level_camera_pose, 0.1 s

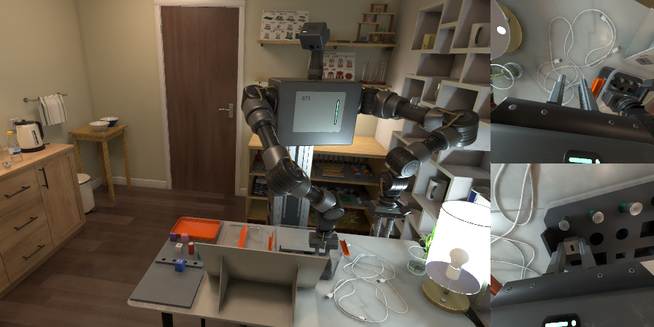R 342 793 982, 3 100 0, -99 3 12, 26. L 522 605 906, -3 100 -9, -100 -3 5, 26. Base. Camera 838, 1 36 93, 100 -3 0
R585698495503600500401503512026 L631651477497600491400497505026 B500500500

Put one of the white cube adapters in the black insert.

R585698495503600500401503512041 L631651476
